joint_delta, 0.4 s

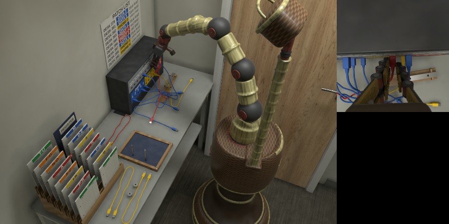R joints 35 22 17 83 10 42 -30, 629 -379 1003, 30 -6 -95, -21 -98 0, 12. Torso joints 167. Camera 165 1292 2308, 16 -69 -71, -98 -22 0

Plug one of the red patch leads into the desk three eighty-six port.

R501495504505509481493488
